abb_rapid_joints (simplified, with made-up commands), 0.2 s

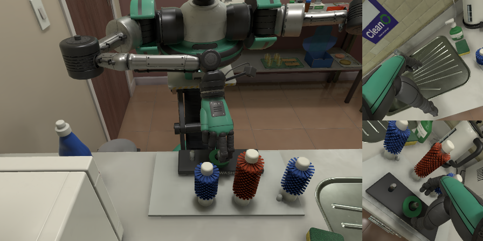R joints 103 32 -92 116 -122 83 -98, 476 -6 83, -2 -1 -100, 100 8 -2, 63, tips 15 8 124, 24 86 126, 6 86 126, -10 41 65, -21 39 59. L joints 110 67 -61 94 81 -96 25, 518 354 322, 0 0 -100, -100 0 0, 96, tips 15 12 123, 21 -106 124, 4 -106 125, -13 -107 122, -28 -104 102. Torso joints 227. Camera 909 -119 546, -76 2 -64, 6 100 -4
T_ROB_R: MoveAbsJ [103.0,32.0,-91.9,116.4,-121.8,83.5,-97.6], v10, fine, tool0;
T_ROB_R: g_MoveTo 63.1;
T_ROB_R: Set_thumb [15.2,7.9,124.2];
T_ROB_R: Set_index [23.6,86.0,125.7];
T_ROB_R: Set_middle [6.0,86.1,125.7];
T_ROB_R: Set_ring [-9.8,40.8,65.1];
T_ROB_R: Set_little [-21.1,38.9,59.1];
T_ROB_L: MoveAbsJ [109.9,66.6,-60.9,94.3,80.6,-96.3,24.7], v10, fine, tool0;
T_ROB_L: g_MoveTo 96.0;
T_ROB_L: Set_thumb [15.1,12.0,123.1];
T_ROB_L: Set_index [21.1,-105.7,124.2];
T_ROB_L: Set_middle [4.0,-106.2,125.3];
T_ROB_L: Set_ring [-12.5,-106.9,121.5];
T_ROB_L: Set_little [-28.1,-104.4,102.2];
Set_torso [227.2];

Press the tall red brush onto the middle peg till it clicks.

T_ROB_R: MoveAbsJ [108.3,31.8,-88.4,115.3,-114.8,86.3,-100.3], v300, fine, tool0;
T_ROB_R: Set_thumb [15.4,8.6,124.1];
T_ROB_R: Set_index [23.6,86.2,125.7];
T_ROB_R: Set_middle [5.9,86.0,125.7];
T_ROB_R: Set_ring [-9.8,39.9,65.6];
T_ROB_R: Set_little [-20.7,38.9,59.1];
T_ROB_L: MoveAbsJ [110.1,66.5,-60.8,94.2,80.6,-96.4,24.7], v10, fine, tool0;
Set_torso [226.4];
